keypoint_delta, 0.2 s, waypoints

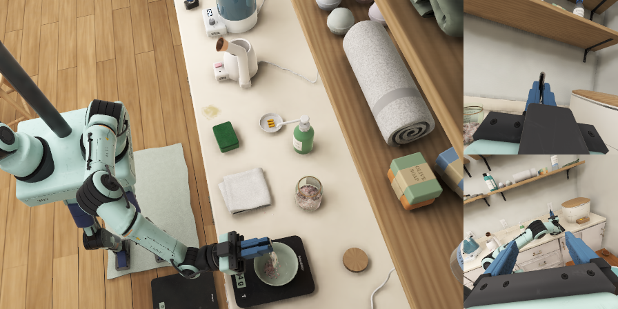R -692 844 443, 98 18 2, 1 10 -100, 94. L -19 1044 369, 90 -44 3, 3 0 -100, 9. Camera 1258, -8 85 52, 100 10 0

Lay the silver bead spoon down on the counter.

R500500500 L500469509512525514512525495
